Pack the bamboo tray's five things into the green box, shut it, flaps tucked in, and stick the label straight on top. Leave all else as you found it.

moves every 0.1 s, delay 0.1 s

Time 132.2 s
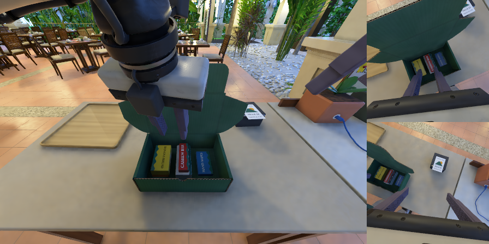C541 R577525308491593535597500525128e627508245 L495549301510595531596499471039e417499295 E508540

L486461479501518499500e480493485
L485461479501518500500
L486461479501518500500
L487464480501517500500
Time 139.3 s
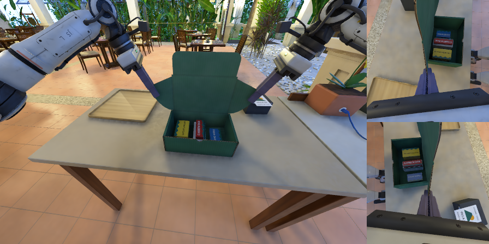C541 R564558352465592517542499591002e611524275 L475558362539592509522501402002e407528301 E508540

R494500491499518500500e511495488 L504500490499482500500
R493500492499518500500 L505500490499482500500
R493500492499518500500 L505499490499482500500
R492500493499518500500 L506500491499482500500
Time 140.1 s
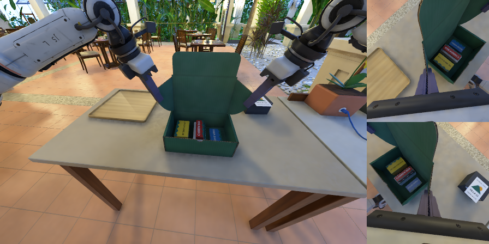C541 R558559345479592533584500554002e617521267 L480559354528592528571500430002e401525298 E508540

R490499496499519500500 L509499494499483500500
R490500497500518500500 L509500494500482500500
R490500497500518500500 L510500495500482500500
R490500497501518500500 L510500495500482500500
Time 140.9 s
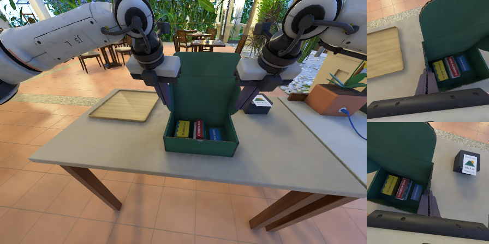C541 R550559342500591541600500501002e610515272 L487559349509591541598500478002e412519302 E508540

R492506495510514500500 L507506493509487498500
R493509493513510500500e500497498 L504509491513491498500
R496511492515506499500 L502511491515494498500
R498513491517502498500 L501513491517497498500
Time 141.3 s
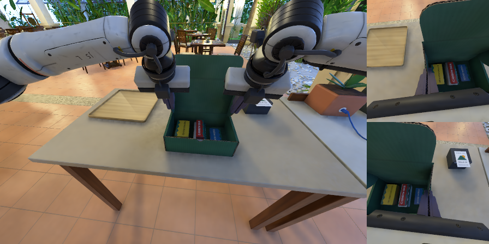C541 R546562340509584554598502481002e608513273 L491562346502584555600498498002e415518303 E508540

R499514491517500497500 L499514492517500498500
R500514492516498497500 L498515492517502499500e496505500
R501514493516497496500 L497515493516503500500e499506501
R503514494515496495500 L496515494516505501500
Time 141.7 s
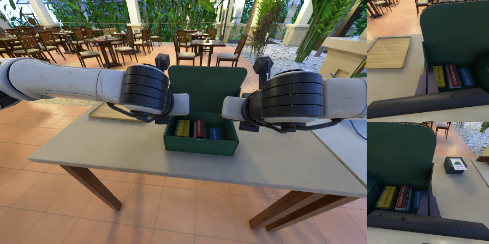C541 R546567336512566575598504481002e611517272 L490567342504566575600496498002e413521303 E508540

R503513495514495495500 L496514495515505502500
R502508497508496496500 L497508496509503502500
L499503498
R500500500499500500500
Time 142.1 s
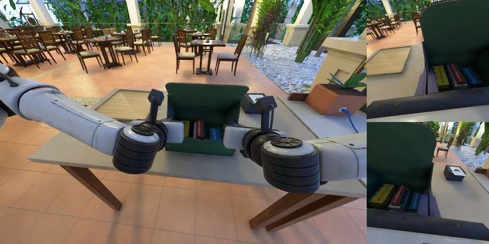C541 R546573334510548587599501488002e613523272 L489573340508548587600499491002e413525304 E508540

R500500500
L500501500500500500514
hold
hold
hold
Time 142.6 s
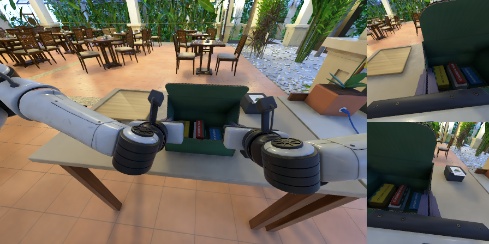C541 R547573334510548587599501488002e613523272 L489573340508549587600499491006e413525304 E508540

hold
hold
L500500498499500500500
L499499486492500501500
L496498475485500501500
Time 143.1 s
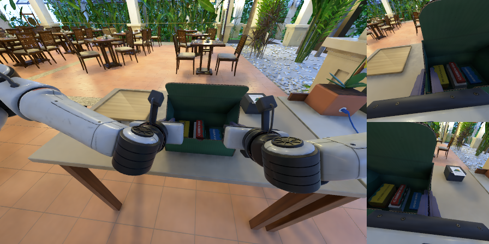C541 R547573334509549587599501488002e613523272 L489573339508551586600499491016e413525304 E508540

L489496474482500502500
L481494480482501502497
L476486488484503502500
L475478495488507502500
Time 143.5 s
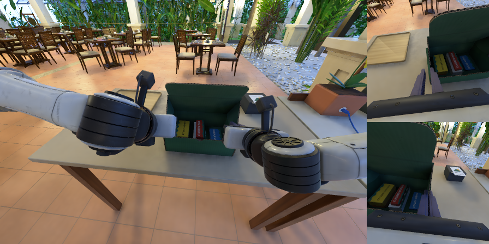C541 R547573334509549587599501489002e613523272 L483570329508571570599499490016e407522300 E508540

L483469497493512501500
L492463496498516500494e470493473
L496461495500518501500
L497461496500519501495
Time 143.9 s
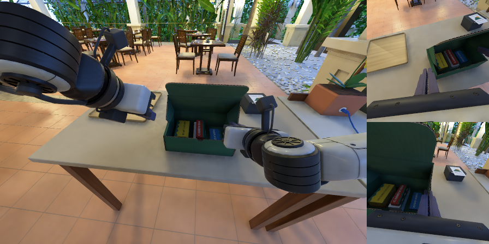C541 R547573334509549587599501488002e613523272 L477556327520577561596499471004e391519288 E508540

L500463499499519501500
L504464504499519500500
L512466515500518500500
L519469525500518500500
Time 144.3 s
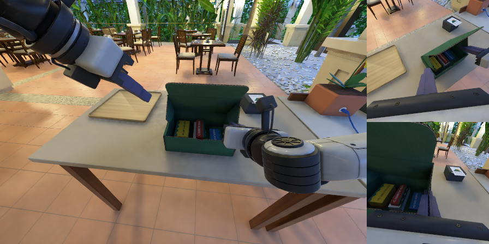C541 R547573334510549587599501488002e613523272 L478539328536577552583499445000e385518282 E508540

L525472530500518501500
L529475528501517501500e527489520
L536485516501512500500e528488518
L543496503501506500500
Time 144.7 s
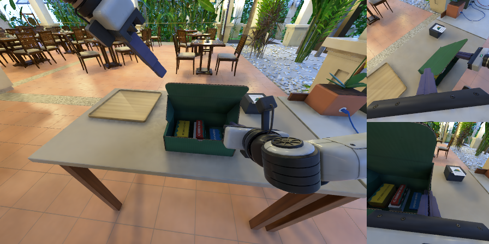C541 R547573334510549587599501488002e613523272 L489528339547578541566500425000e395515290 E508540

L549503493
L550506488
L544509486
L537509486
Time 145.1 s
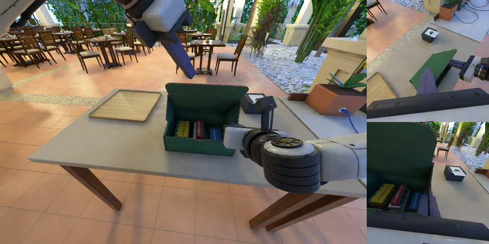C541 R546573334510549587599501488002e613523272 L510530336548578540564500423000e409510297 E508540

L529509486
L523510485
L515513485500501499500
L509518484
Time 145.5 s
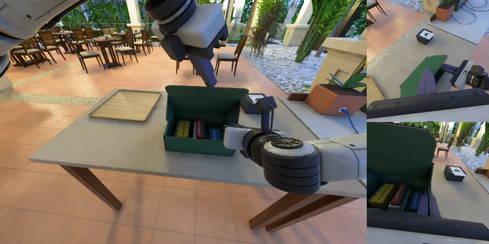C541 R547573334510548587599501488002e613523272 L522534330548578541564501423000e419508300 E508540

L504524486
L502529490e496508502
L501531496
L500531502
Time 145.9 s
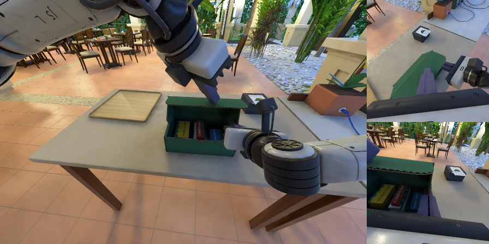C541 R547573334509548587599502488002e613523272 L523543325549577541564500423000e418510301 E508540

L497532505
L495531507
L492531508
L492528512
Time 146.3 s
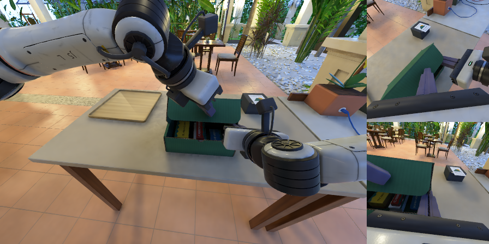C541 R546573334509548587599502489002e613523272 L523555327550577540563500423000e416516303 E508540

L495522519
L497515522
R500500500 L496499505
L494482486
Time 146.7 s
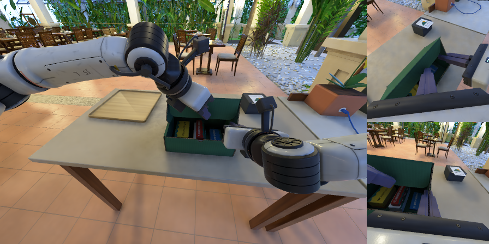C541 R546573334509549587599502489002e613523272 L521562333550577540563499422000e414522303 E508540

L493466486500500501500e497479493
L491460496500502502500
L483464511498507503500
L476471523497511504500
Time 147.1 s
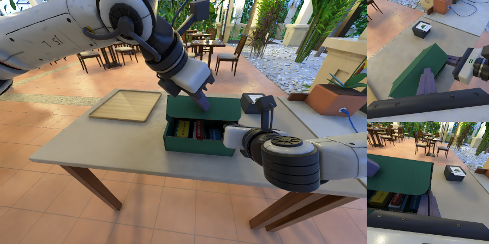C541 R546573334510549587599501488002e613523272 L518548328549579538561500421000e413515301 E508540

L474483533497512504500
L478495538498511504500
L482511538498509504500
L487522532498507504500
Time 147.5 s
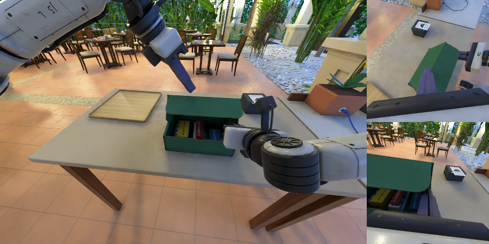C541 R547573334510549587599501488002e613523272 L507542343549583526546500411000e410517300 E508540

L493521514499504502500
L497513496
L499506493
hold
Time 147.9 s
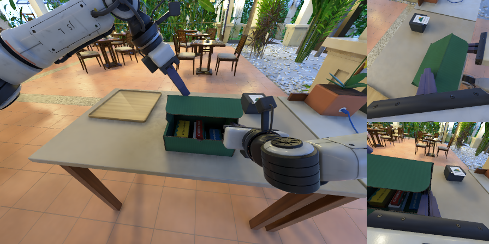C541 R547573334510549587599501488002e613523272 L505550347549585521541499409000e410521302 E508540

hold
R500500500500500500514
hold
hold
hold
